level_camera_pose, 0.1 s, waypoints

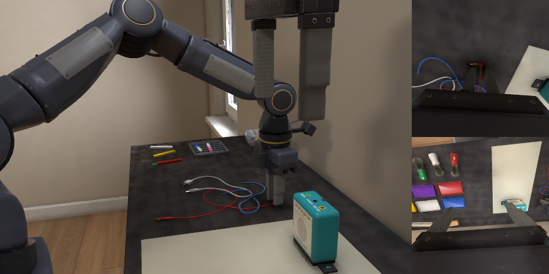R 74 64 360, 0 100 0, -18 0 98, 110. L 136 360 750, 0 100 0, 33 0 -95, 18. Camera 379, -1 28 96, 100 5 0
R518516340500600500482500598110 L534590437500600500533500405018

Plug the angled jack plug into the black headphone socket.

L534591437500600499532499405018
